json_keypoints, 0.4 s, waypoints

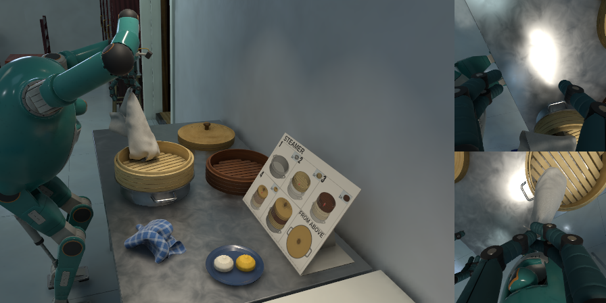R 361 -137 376, 0 1 -100, -43 -90 -1, 0, tips 0 0 144, 12 8 148, -12 6 142. L 358 93 252, 0 0 -100, 94 -34 0, 79, tips 0 49 145, 12 -48 146, -12 -47 147. Base. Camera 182 -1583 764, 34 84 -42, 93 -35 6
{"right": {"points": [361.0, -138.3, 495.6, 365.7, -128.2, 375.7, 357.0, -146.2, 375.6], "thumb": [0.0, 0.5, 143.7], "index": [11.5, 8.2, 148.5], "middle": [-11.5, 5.6, 141.9]}, "left": {"points": [358.7, 93.3, 372.0, 405.1, 76.0, 251.9, 311.7, 109.8, 252.1], "thumb": [0.0, 49.2, 145.2], "index": [11.5, -47.5, 146.3], "middle": [-11.5, -47.0, 147.0]}, "base": [0.0, 0.0, 0.000]}

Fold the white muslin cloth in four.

{"right": {"points": [360.9, -138.2, 496.5, 365.6, -128.1, 376.6, 356.9, -146.1, 376.4], "thumb": [0.0, 21.7, 128.5], "index": [11.5, -19.8, 133.5], "middle": [-11.5, -0.7, 138.2]}, "left": {"points": [358.7, 92.5, 372.0, 405.6, 75.5, 252.0, 311.9, 109.6, 252.0], "thumb": [0.0, 49.6, 145.2], "index": [11.5, -47.6, 146.2], "middle": [-11.5, -47.3, 147.0]}, "base": [-16.7, 62.5, -0.002]}
